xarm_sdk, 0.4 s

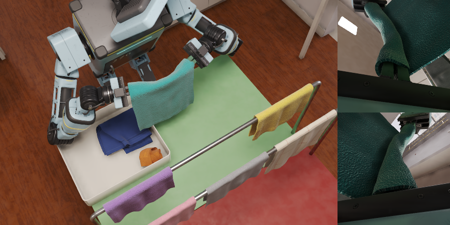R 411 -83 1179, 34 94 -2, -77 29 56, 3. L 420 78 1180, 34 -94 0, 77 28 -57, 4. Base. Camera 1142 -367 2372, -43 22 -87, 52 85 -4
right.set_servo_cartesian([410.9, -82.9, 1179.5, 91.8, 55.8, 161.6])
right.set_gripper_position(24)
left.set_servo_cartesian([420.0, 78.1, 1179.5, -90.1, 55.6, -159.9])
left.set_gripper_position(28)
base.move(0.0, 0.0, 0.0)

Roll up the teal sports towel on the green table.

right.set_servo_cartesian([413.0, -84.7, 1217.3, 91.9, 55.6, 161.4])
right.set_gripper_position(25)
left.set_servo_cartesian([421.3, 78.8, 1218.4, -90.1, 55.5, -159.8])
base.move(0.0, 0.2, 0.0)
